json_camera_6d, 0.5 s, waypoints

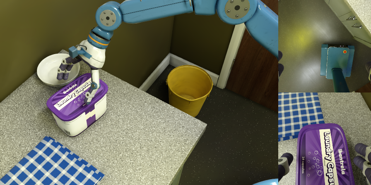R -186 -18 988, -47 79 39, -70 -60 39, 98, tips 0 -60 146, 12 55 147, -12 55 148. L 138 283 537, -1 63 78, -20 -76 61, 126, tips 0 75 145, 12 -74 147, -12 -74 147. Camera 1833, 2 -63 -78
{"right": {"position": [-0.186, -0.018, 0.988], "rotation": [-0.541, 0.086, -0.836, -0.696, -0.604, 0.388], "gripper": 0.098, "thumb": [0.000, -0.060, 0.146], "index": [0.012, 0.055, 0.147], "middle": [-0.012, 0.055, 0.148]}, "left": {"position": [0.138, 0.283, 0.537], "rotation": [-0.979, 0.149, -0.139, -0.204, -0.764, 0.613], "gripper": 0.126, "thumb": [0.000, 0.075, 0.145], "index": [0.012, -0.074, 0.147], "middle": [-0.012, -0.074, 0.147]}}

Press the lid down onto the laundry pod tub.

{"right": {"position": [-0.124, -0.064, 0.929], "rotation": [-0.539, 0.086, -0.838, -0.695, -0.607, 0.385], "gripper": 0.110, "thumb": [0.000, -0.064, 0.146], "index": [0.012, 0.063, 0.147], "middle": [-0.012, 0.063, 0.147]}, "left": {"position": [0.142, 0.283, 0.535], "rotation": [-0.979, 0.147, -0.143, -0.204, -0.765, 0.611], "gripper": 0.126, "thumb": [0.000, 0.075, 0.145], "index": [0.012, -0.074, 0.147], "middle": [-0.012, -0.074, 0.147]}}
